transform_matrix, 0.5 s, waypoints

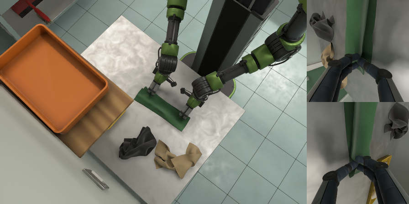R 411 -88 850, 66 0 -75, 74 18 65, 0, tips 0 -8 144, 12 3 146, -12 2 147. L 401 111 850, 66 0 -75, -75 0 -66, 0, tips 0 8 145, 12 -4 147, -12 -3 147. Base. Camera 729 210 2141, -21 -19 -96, -66 75 0
right matrix: -0.138 0.740 0.658 0.411 0.983 0.184 -0.001 -0.088 -0.122 0.647 -0.753 0.850; gripper: 0.000; thumb: 0.000 -0.008 0.144; index: 0.012 0.003 0.146; middle: -0.012 0.002 0.147
left matrix: 0.001 -0.755 0.656 0.401 -1.000 0.002 0.003 0.111 -0.003 -0.656 -0.755 0.850; gripper: 0.000; thumb: 0.000 0.008 0.145; index: 0.012 -0.004 0.147; middle: -0.012 -0.003 0.147
base: 0.000 0.000 0.000

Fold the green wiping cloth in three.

right matrix: -0.132 0.732 0.669 0.405 0.985 0.173 0.005 -0.088 -0.112 0.659 -0.743 0.848; thumb: 0.000 0.015 0.131; index: 0.012 -0.014 0.137; middle: -0.012 -0.016 0.136
left matrix: 0.000 -0.745 0.667 0.395 -1.000 0.001 0.002 0.110 -0.002 -0.667 -0.745 0.848; thumb: 0.000 -0.018 0.131; index: 0.012 0.017 0.136; middle: -0.012 0.017 0.136
